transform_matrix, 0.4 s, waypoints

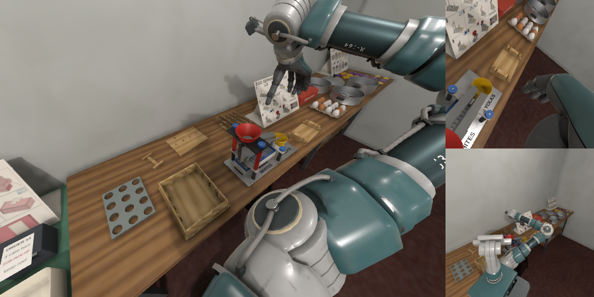R 225 -545 406, 4 1 -100, -21 -98 -2, 96, tips 15 -17 121, 21 111 121, 4 111 123, -13 112 119, -28 109 99. Base. Head -53 45. Camera 98 -69 626, 43 -56 -71, -80 -60 0
matrix: 0.976 -0.213 0.038 0.225 -0.213 -0.977 0.009 -0.545 0.035 -0.017 -0.999 0.406; gripper: 0.096; thumb: 0.015 -0.017 0.121; index: 0.021 0.111 0.121; middle: 0.004 0.111 0.123; ring: -0.013 0.112 0.119; little: -0.028 0.109 0.099
base: 0.000 0.000 0.000
head: -0.924 0.786

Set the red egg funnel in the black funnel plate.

matrix: 0.976 -0.213 0.037 0.226 -0.214 -0.977 0.008 -0.547 0.035 -0.016 -0.999 0.405; little: -0.028 0.108 0.099
base: 0.000 -0.001 -0.001
